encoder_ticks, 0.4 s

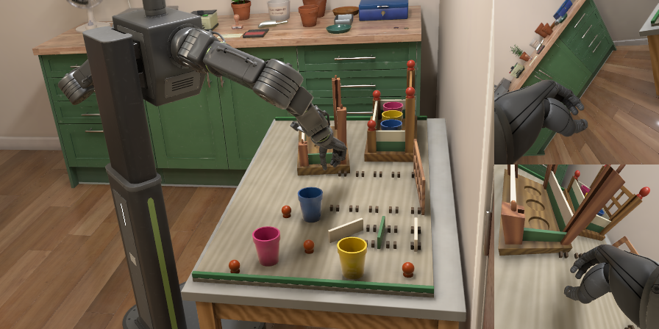R joints 47 85 -91 117 28 -26 65, 382 -347 94, -6 10 -99, 99 10 -5, 22, tips 13 21 104, 20 58 105, 5 54 104, -8 34 55, -18 33 50. L joints -51 26 53 132 45 -65 12, 240 495 179, -1 3 -100, -90 -43 -1, 16, tips 12 -25 105, 20 -53 106, 5 -54 105, -8 -34 56, -18 -33 50. Torso joints 795. Base. Camera -661 -1671 910, 45 79 -43, 84 -53 -10
2580,3020,1012,3378,2365,1754,2793,22,13,21,104,20,58,105,5,54,104,-8,34,55,-18,33,50,1465,2344,2655,3551,2556,1309,2183,16,12,-25,105,20,-53,106,5,-54,105,-8,-34,56,-18,-33,50,795,0,0,2048

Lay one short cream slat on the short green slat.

2535,3117,1004,3302,2252,1832,2992,24,13,21,104,20,58,105,5,57,106,-8,34,55,-18,33,50,1465,2344,2655,3551,2556,1309,2183,15,12,-25,105,20,-53,106,4,-54,105,-8,-34,55,-18,-33,50,794,0,0,2048
